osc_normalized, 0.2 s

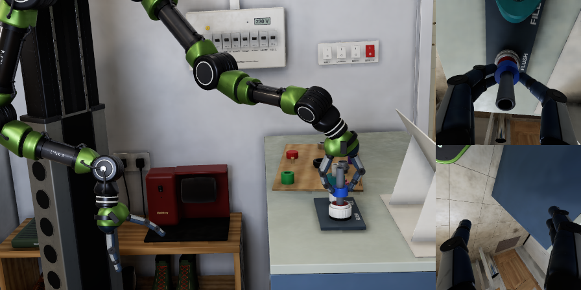R 296 -146 834, 47 28 -83, 42 76 50, 126, tips 0 -75 146, 12 74 147, -12 74 147. L 741 176 980, 0 0 -100, 84 54 0, 34, tips 0 25 145, 12 -27 147, -12 -26 146. Base. Camera 1333 -1200 1500, -56 79 -26, 82 57 -5

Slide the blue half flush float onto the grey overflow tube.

[0.000, 0.000, 0.000, 0.000, 0.000, 0.000, -1.00, 0.000, 0.000, 0.000, 0.000, 0.000, 0.000, 0.000, 0.000, 0.000, 0.001, 0.002, -0.063, 0.000, 0.000, 0.000, 0.70, 0.000, 0.000, 0.000, 0.000, 0.000, 0.000, 0.000, 0.000, 0.000, 0.000, 0.000, 0.000]
